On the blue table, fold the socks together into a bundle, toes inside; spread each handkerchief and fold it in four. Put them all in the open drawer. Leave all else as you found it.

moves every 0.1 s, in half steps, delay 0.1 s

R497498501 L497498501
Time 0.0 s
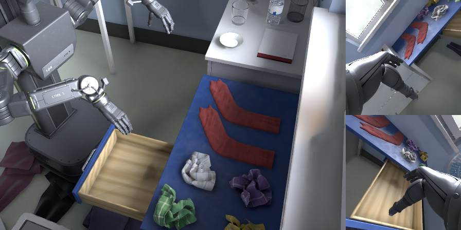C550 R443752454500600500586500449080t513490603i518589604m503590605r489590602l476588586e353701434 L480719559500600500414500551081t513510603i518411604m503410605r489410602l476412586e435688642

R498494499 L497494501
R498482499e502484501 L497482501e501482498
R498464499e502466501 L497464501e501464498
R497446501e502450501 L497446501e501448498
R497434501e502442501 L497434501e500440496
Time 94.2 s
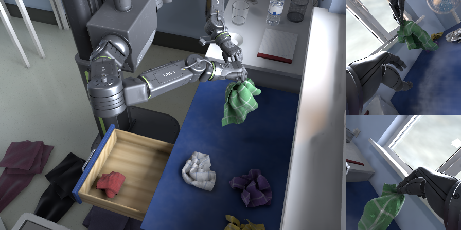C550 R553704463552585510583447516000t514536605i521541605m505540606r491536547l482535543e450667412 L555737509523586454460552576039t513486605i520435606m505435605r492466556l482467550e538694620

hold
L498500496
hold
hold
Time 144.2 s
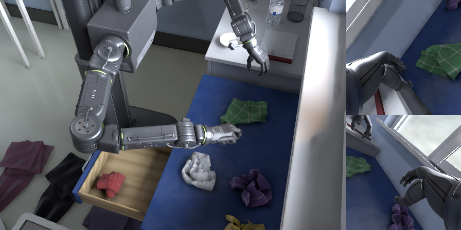C550 R543738424545588513585453523036t513515604i520563605m505564605r492534555l482533550e430701406 L580743513500600500421500561034t513483604i517437605m503437605r489438602l477436592e546692601

L519526462498466499500t501490498i500505499m500504499
L520532460498464499500t500499500i501500500m500501500
L520538463498462499500t500503500i501500500
L520542463500462500500t499506501
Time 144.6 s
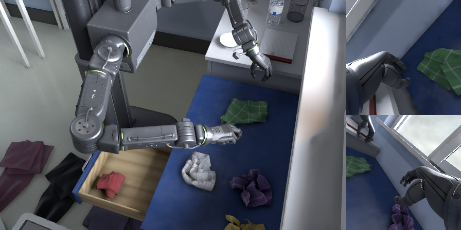C550 R543738424545588513585453523036t513515604i520563605m505564605r492534555l482533550e430701406 L583747507500600500411500546022t513476603i517441604m503441605r489439602l477437592e548695592

L519544465501462498500
L518548467501462498500
L519548469499462497500e496524430
L517552473498464499500e495518429
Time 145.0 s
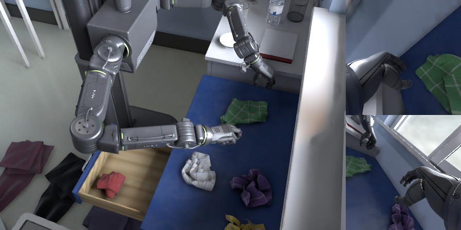C550 R543738424545588513585453523036t513515604i520563605m505564605r492534555l482533550e430701406 L587755500499600500403499525029t513481604i518439605m503440605r489439602l477437592e549699581

L516560477498468499500e491514434
L513570482500472500500e489524437
L509564489
L503552495
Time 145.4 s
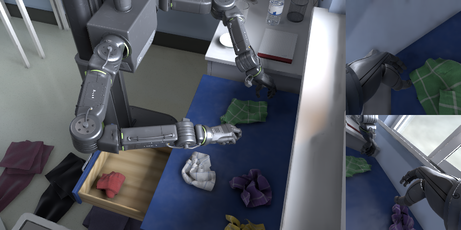C550 R543738424545588513585453523036t513515604i520563605m505564605r492534555l482533550e430701406 L589765496499600500400499506029t513481604i518439605m503440605r489439602l477437592e547702570

L500532500
hold
hold
hold
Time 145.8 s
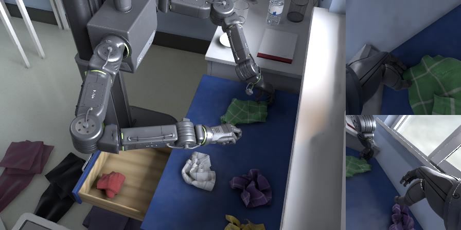C550 R543738424545588513585453524036t513515604i520563605m505564605r492534555l482533550e430701406 L590772495499600500400499502029t513481604i518439605m503440605r489439602l477437592e546706567

hold
L494500501
L490500501499498497500
L487502502
L487502502
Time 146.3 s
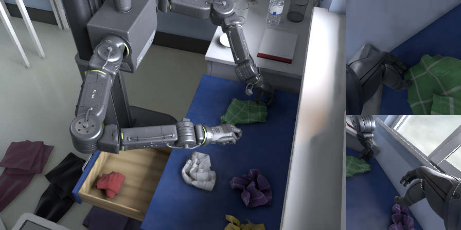C550 R543738424545588513585453523036t513515604i520563605m505564605r492534555l482533550e430701406 L590772495500600500400500502029t513481604i518439605m503440605r489439602l477437592e546706567

L490502501500500500500
hold
hold
hold
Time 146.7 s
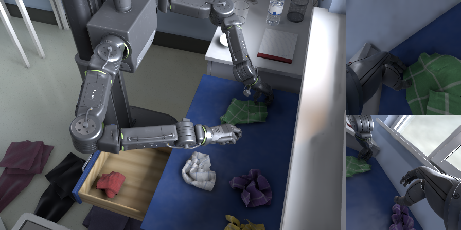C550 R543738424545588513585453523036t513515604i520563605m505564605r492534555l482533550e430701406 L588772495501600500400501502029t513481604i518439605m503440605r489439602l477437592e546706567

hold
L499500502
L499502502
L499504502
L498506503
L498506503
L498506503
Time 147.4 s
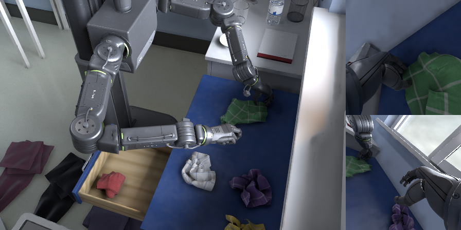C550 R543738424545588513585453523036t513515604i520563605m505564605r492534555l482533550e430701406 L588773495500600500400500502029t513482604i518439605m503440605r489439602l477437592e546706567

L499506502m500499500
hold
L499504502t500501501
hold
Lt500502501i499500501
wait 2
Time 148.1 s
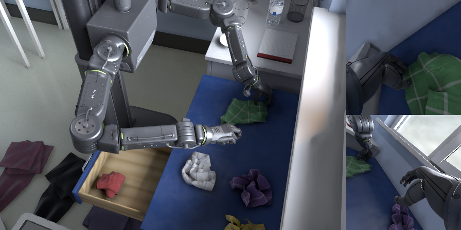C550 R543738424545588513585453523036t513515604i520563605m505564605r492534555l482533550e430701406 L588773495500600500400500502029t512481605i518439605m503439605r489439602l477437592e546707567

hold
Lt500497500i500505500m500504500r500504500l500504500
Lt500495500i500506500r500505500l500505500
L496504502i500507500m500505500r500505500l500505500
L495504504t500495500i500507500m500505500r500505500l500505500
L495504504t500495500i500507500m500505500r500505500l500505500
